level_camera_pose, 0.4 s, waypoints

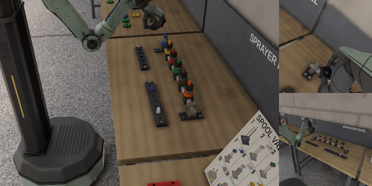R 78 730 1656, -1 100 1, 97 0 22, 17, tips 22 31 129, 23 80 131, 8 54 76, -13 52 67. Base. Camera 1685, 0 58 82, 100 1 0
R519683664499600501597500522017t500500500i500500500m500500500r500500500 B500500500

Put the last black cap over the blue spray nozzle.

R535683657500600500599500517001t500505498i501492497m500499500 B501500500
